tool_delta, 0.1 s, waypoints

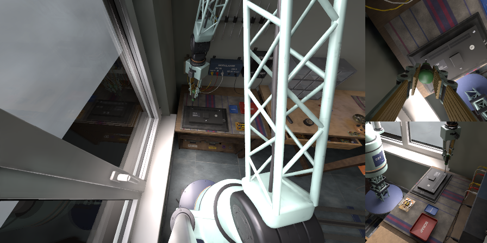R 86 640 662, 0 100 0, 71 0 -70, 30. Camera 882, 0 84 54, 100 0 0

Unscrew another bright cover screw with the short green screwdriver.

R499499502500500422470
